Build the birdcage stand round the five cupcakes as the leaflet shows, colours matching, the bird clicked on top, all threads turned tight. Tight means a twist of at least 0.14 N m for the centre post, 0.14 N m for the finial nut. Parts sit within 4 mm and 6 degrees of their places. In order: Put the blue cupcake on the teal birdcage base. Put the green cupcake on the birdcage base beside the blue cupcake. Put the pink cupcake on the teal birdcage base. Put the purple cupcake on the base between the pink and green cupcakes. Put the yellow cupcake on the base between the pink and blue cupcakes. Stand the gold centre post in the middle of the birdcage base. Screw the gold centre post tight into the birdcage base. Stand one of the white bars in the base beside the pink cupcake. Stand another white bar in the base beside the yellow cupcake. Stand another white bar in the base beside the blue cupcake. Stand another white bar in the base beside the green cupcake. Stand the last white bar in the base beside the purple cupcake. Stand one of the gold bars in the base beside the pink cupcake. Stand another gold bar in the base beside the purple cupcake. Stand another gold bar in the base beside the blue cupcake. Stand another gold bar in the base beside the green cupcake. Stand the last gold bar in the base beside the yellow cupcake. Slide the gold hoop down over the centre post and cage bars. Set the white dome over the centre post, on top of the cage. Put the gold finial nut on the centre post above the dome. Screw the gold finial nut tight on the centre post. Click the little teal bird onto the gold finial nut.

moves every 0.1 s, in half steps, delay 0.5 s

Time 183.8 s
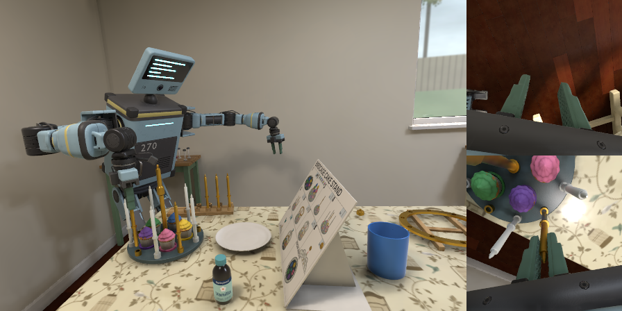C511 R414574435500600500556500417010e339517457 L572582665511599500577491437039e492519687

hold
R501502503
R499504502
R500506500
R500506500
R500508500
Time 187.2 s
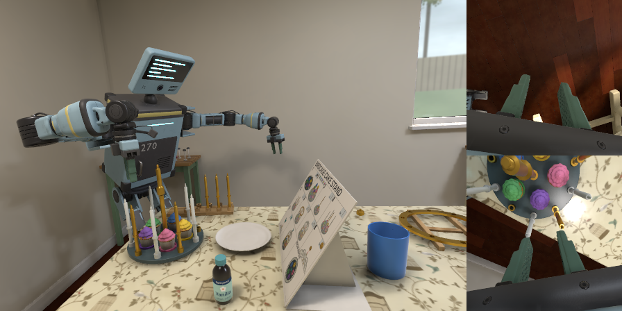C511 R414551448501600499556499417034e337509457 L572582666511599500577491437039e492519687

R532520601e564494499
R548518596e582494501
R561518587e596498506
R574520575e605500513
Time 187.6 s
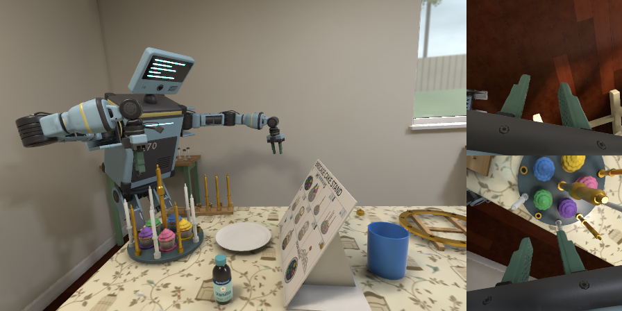C511 R413551471501600499556498417034e337509457 L572582666511599500577491437039e492519687

R584520565e606502520
R591514555e605502528
R596514549e599504534
R598518545e597506543
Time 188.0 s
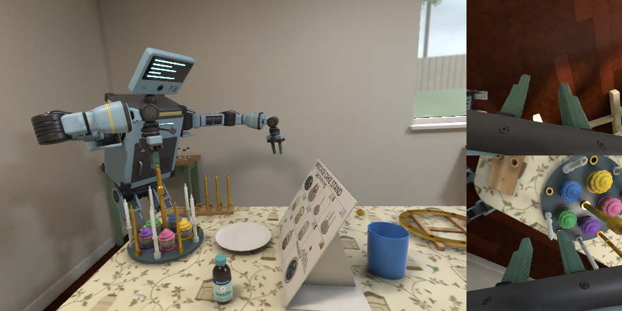C511 R421555492501600499556499417034e349508457 L572581666512599500577491437039e492519687

R599518543e591508546
R592532540502500501500e583516549
R581548534
R553566520
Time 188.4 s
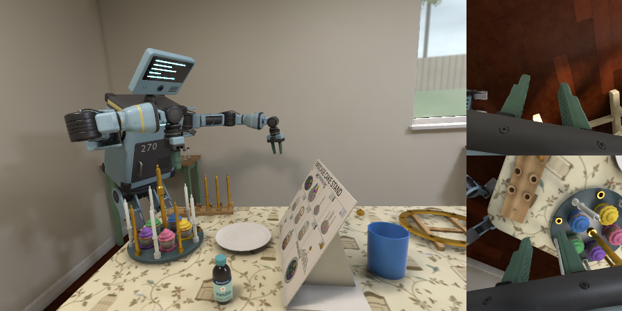C511 R439558506500600499556499417034e372508461 L572582666512599500577491437039e492519687

R521582508
R503570499
R499550497
R501526498
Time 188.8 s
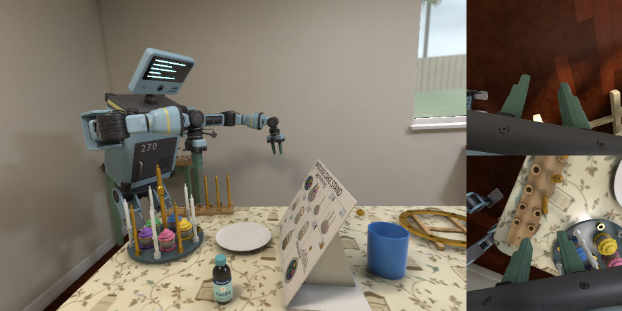C511 R462565516500600500556500417034e396511474 L572582666512599500577491437039e492519687

hold
hold
hold
R496498498
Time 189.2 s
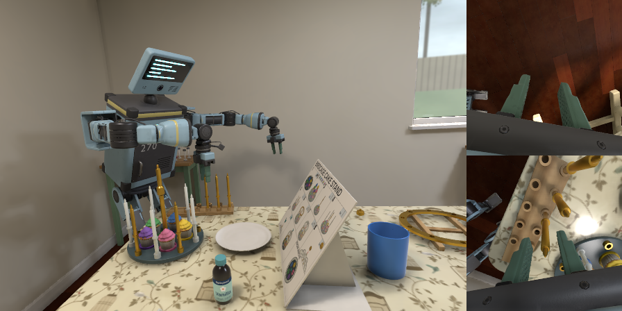C511 R465579517500600500556500417034e399518476 L572582665511599501577491437039e492519687

R495498497500500500466
R496498498
hold
hold
hold
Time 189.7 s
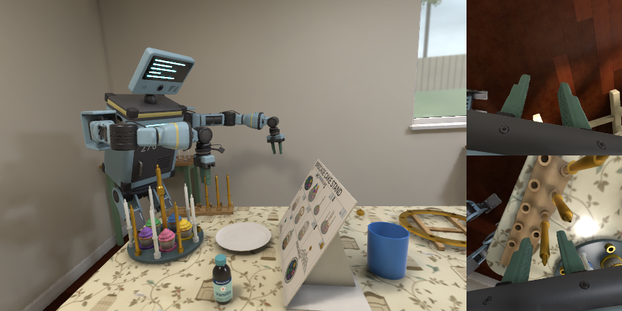C511 R465581517500600500556500417034e399520476 L572582666511599500577491437039e492519687

hold
hold
hold
R500476500
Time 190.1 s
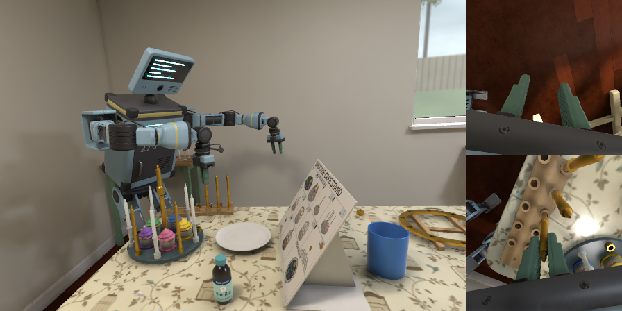C511 R464581516500600500556500417010e398519476 L572582666511599500577491437039e492519687

R499452497
R487434487500498500500
R467432472500494500500
R443450453500488500500
R427474441500482500500
R418488432500480500500e410488452
R418492432499480502500
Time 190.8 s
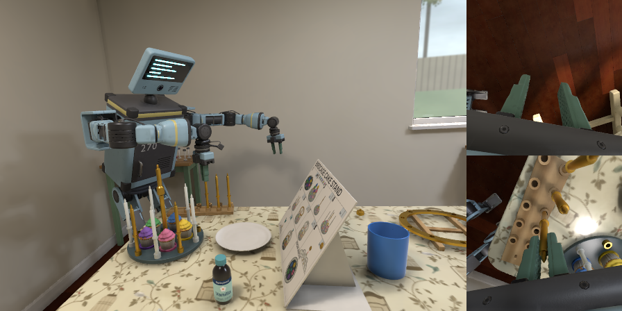C511 R464576516500600500556500417010e398517475 L572582665511599500577491437039e492519687

R419496434499480502500
R423506439501482503500
R441528452500488500500
R463548470500494500500
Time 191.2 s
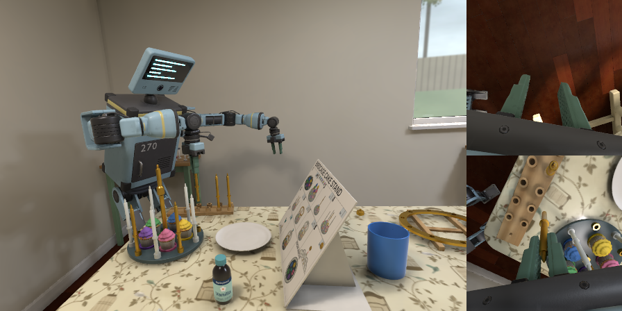C511 R451565505501600500564499423010e381511465 L572582666511599500577491437039e492519687

R485548486
R496534496
R500518500
hold
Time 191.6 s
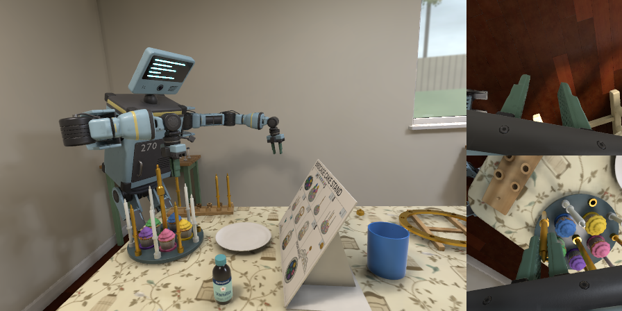C511 R436565493500600500573500432010e366511459 L572582666511599500577491437039e492519687

hold
hold
hold
R499500502
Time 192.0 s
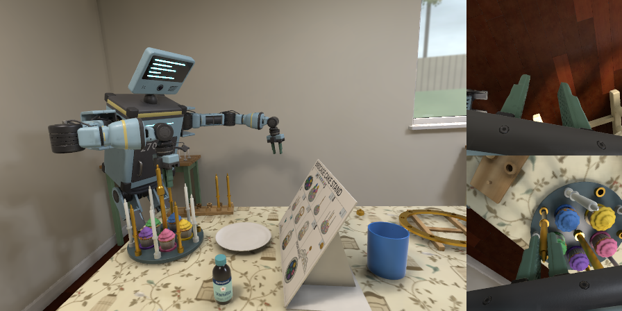C511 R431574489500600500575500434010e359517458 L572582666511599500577491437039e492519687

R499502502
R499504502
R499506502
R500508500
R500508500
R502510501
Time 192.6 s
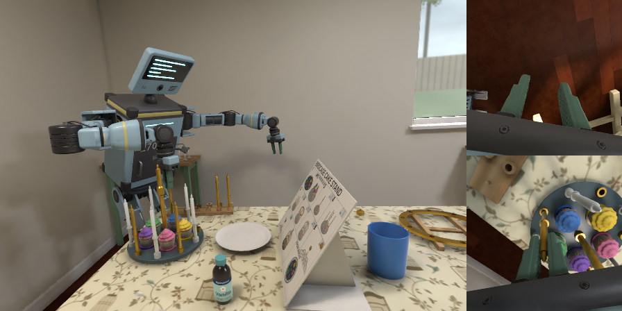C511 R431575489500600500575500434010e359517458 L572582666511599500577491437039e492519687

R502512501
R500512500
R500510500
R500510500
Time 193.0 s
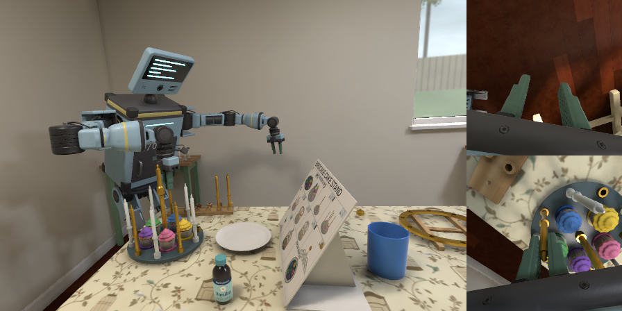C511 R431576489500600500575500434010e359517458 L572582666511599500577491437039e492519687

R500512500
hold
hold
R500500500
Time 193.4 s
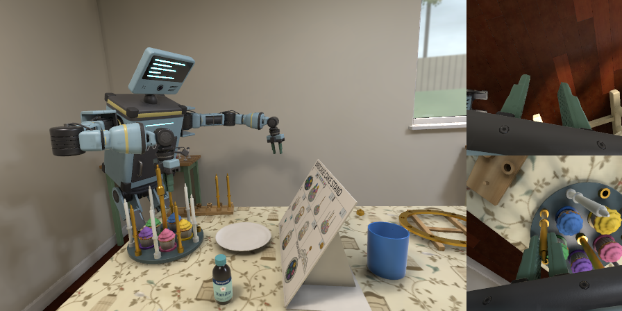C511 R431578489500600500575500434010e360518458 L572582666511599500577491437039e492519687

hold
R500500500500498500516
hold
hold
